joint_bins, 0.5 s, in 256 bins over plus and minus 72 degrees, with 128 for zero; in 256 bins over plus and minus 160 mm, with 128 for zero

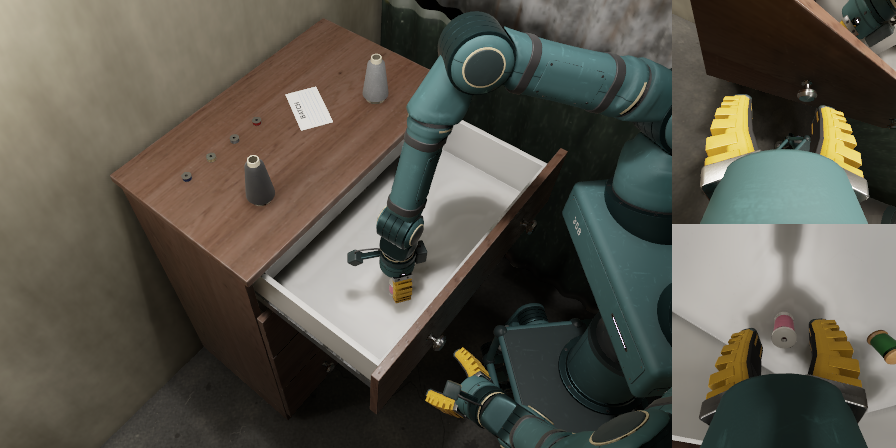R joints -3 64 -8 105 -48 18 36, 508 -137 47, 0 0 -100, 18 -98 0, 51. L joints 26 60 3 125 -67 -38 1, 448 98 95, 39 -72 -57, -66 -65 37, 61. Torso joints 165. Camera 644 482 1119, -2 -59 -81, -100 8 -4

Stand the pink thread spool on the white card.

128 129 128 127 128 128 128 48 128 128 128 128 128 128 128 176 128
